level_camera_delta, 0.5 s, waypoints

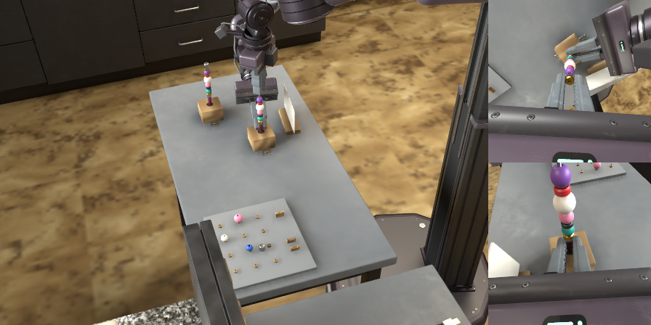R -11 1008 1257, 9 50 -86, -99 0 -11, 9. L -10 882 1247, 0 100 0, 40 0 91, 12. Base. Camera 1067, -4 67 74, 100 5 0

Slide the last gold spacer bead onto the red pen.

R500500501500500500492 L500510500500500500488 B500500500
